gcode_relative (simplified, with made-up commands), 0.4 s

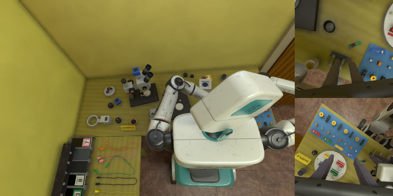R 339 -280 187, 0 0 -100, -43 90 0, 68. L 273 -115 47, 0 0 -100, 50 -87 0, 28. Base. Camera -135 156 1240, 45 15 -88, 2 -99 -16

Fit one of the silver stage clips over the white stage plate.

T2 G91 G1 X-0.3 Y0.6 Z-16.4
